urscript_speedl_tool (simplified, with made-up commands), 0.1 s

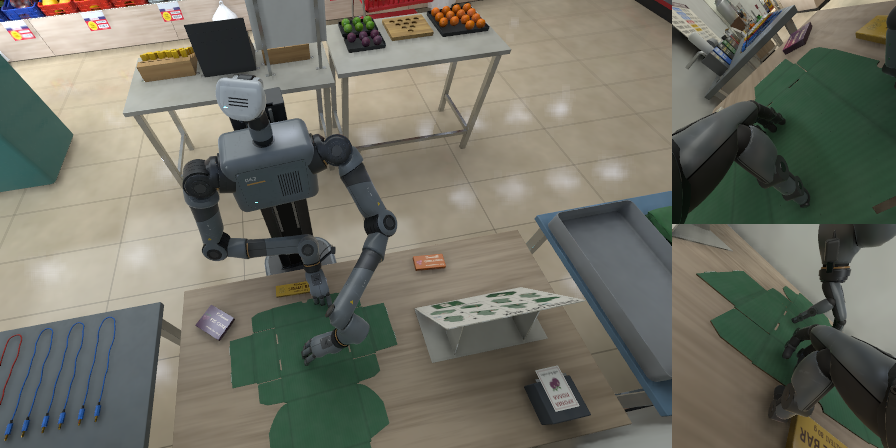R -88 1190 446, 4 99 -15, 24 -16 -96, 26, tips 17 17 108, 27 76 109, 6 44 75, -13 40 67. L -92 1179 261, -3 100 -4, 97 4 24, 96, tips 17 13 122, 29 -106 123, 6 -105 125, -18 -107 121. Base. Camera 1975, -3 83 55, 100 4 0

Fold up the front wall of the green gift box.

right: speedl(in_tool([-0.003, 0.003, 0.003, 0.00, 0.00, 0.00]), a=5)
right: rq_move(185)
right: set_thumb([0.000, 0.000, 0.000])
right: set_index([0.000, 0.000, 0.000])
right: set_middle([0.000, 0.000, 0.000])
right: set_ring([0.000, 0.000, 0.000])
left: speedl(in_tool([0.000, 0.000, 0.000, 0.00, 0.00, 0.00]), a=5)
left: rq_move(23)
left: set_thumb([0.000, 0.000, 0.000])
left: set_index([0.000, 0.000, 0.000])
left: set_middle([0.000, 0.000, 0.000])
left: set_ring([0.000, 0.000, 0.000])
set_base([0.000, 0.000, 0.00])
